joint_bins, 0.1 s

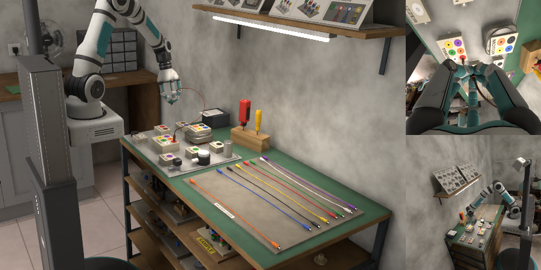R joints -29 23 108 -20 55 104, 522 181 227, 7 -27 -96, 44 -85 28, 5, tips 0 -12 142, 9 -4 145, 6 7 144, -7 8 144, -11 -4 146. Torso joints 750. Base. Camera -353 -1459 817, 50 78 -38, 85 -53 2

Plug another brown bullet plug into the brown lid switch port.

121 144 112 127 136 154 47 128 128 128 128 128 128 128 128 128 128 128 128 128 128 128 128 128 128 128
